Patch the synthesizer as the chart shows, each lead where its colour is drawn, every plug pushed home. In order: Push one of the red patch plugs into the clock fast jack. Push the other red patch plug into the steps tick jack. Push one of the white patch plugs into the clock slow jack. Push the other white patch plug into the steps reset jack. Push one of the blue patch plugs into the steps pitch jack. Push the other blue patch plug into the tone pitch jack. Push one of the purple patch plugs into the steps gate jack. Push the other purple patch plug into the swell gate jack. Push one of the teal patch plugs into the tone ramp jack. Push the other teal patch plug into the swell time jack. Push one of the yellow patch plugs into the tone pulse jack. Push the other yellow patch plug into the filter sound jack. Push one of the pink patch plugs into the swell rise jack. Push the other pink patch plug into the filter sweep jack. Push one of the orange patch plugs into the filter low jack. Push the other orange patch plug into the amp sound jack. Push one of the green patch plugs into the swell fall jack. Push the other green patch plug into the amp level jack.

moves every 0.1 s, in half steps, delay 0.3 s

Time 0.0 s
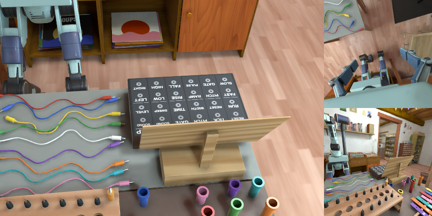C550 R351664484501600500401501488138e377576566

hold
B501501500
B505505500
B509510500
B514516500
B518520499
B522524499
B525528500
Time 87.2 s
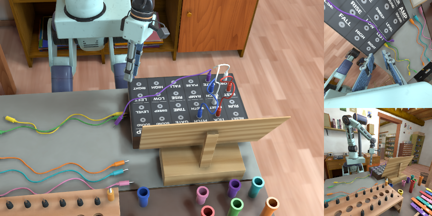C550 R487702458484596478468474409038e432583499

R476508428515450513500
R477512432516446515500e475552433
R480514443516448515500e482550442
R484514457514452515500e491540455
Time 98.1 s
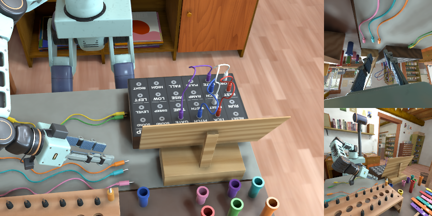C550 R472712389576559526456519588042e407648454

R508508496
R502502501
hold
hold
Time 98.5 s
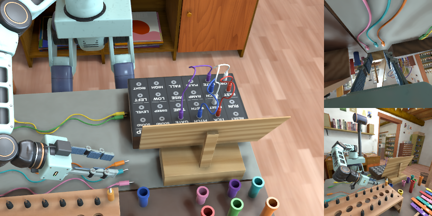C550 R476719385582552522473500596042e409655453

R504504501500500500481
R506510502
R510516503
R511522504
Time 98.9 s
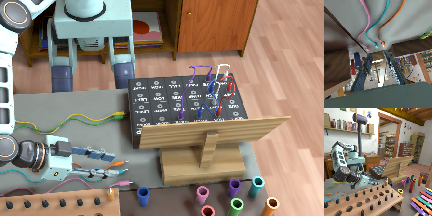C550 R476719385582552522474500597042e409655453

R511526504
R508526502
R504522501
R500518500
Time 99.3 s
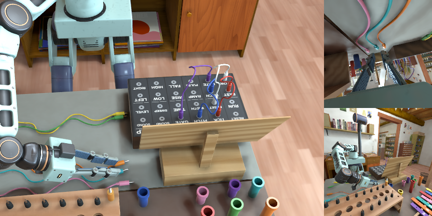C550 R478722386582552522474500597023e409656452

R500514500
R500508500
hold
hold
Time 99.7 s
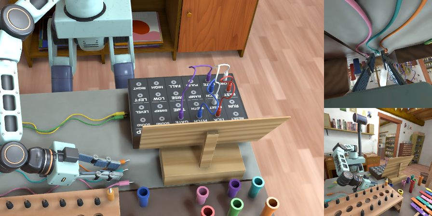C550 R479727386582552522474500597023e410659452

R500504500500498500490
R500504500500498500490
R500504500500500500479
hold
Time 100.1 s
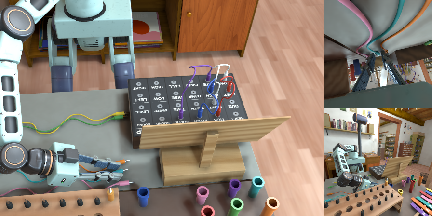C550 R479728386583552522474500597023e410660452

hold
R500504500499500502500
hold
R500498500
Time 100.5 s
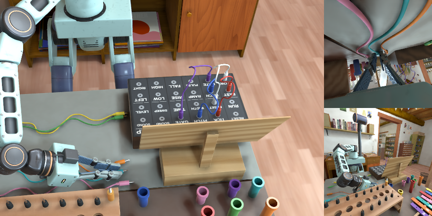C550 R479728386583551522474500596012e410660452

R500488500
R498470506497498503500
R493456515494496505500e479454512
R489446530490492512500e471426525
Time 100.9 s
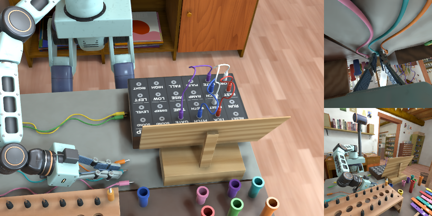C550 R479728386582552522474500596011e410660452

R483442547483488520500e470394537
R482438566477482526500e476372551
R481442580472476531500
R492448587471472533500
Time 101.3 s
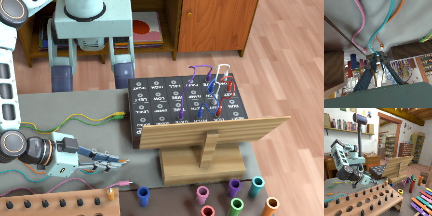C550 R478720390579557522471503596011e406649455

R502450589471472533500
R516452591471468533500
R526456592472466529500e548398576
R538464587475466528500e553414573
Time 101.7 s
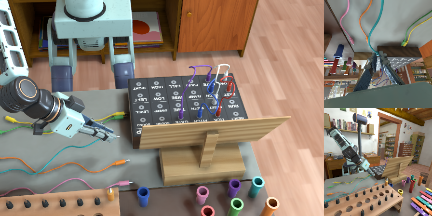C550 R474708406561577519454514588011e403619468

R547470584476466524500
R561474580477466520500
R570478576480464517500
R579484571481464515500
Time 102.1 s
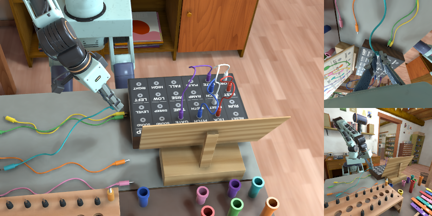C550 R479698426537592511431519570011e413595486

R583492563480464511500
R589498557478464510500e551482524
R591504549477464507500e549490511
R596510542472462508500e555494506
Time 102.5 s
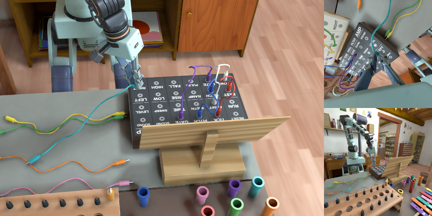C550 R494694443522598503413518546011e428584499

R594518535468460509500
R588524525464460510500
R581530515457462510500
R567530508457464512500
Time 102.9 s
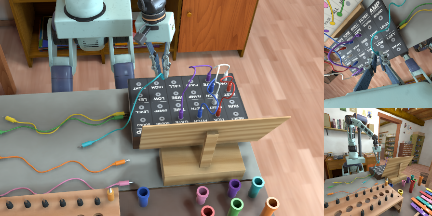C550 R513695454515598489403517516011e440581503

R552528501459470510500
R533524496467478506500
R518514495478486504500
R508508496489494503500
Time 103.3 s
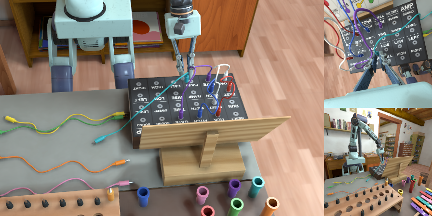C550 R531701458513593464402508483011e456582503

R503502497496498501500
hold
hold
R498504499
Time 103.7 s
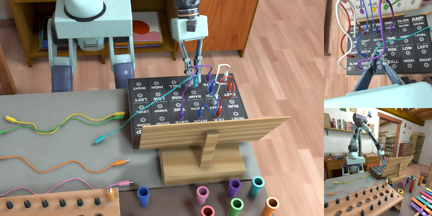C550 R536705457515585450404500471011e464583503

R498510499
R500512500498500499500
R499514502
R499514502
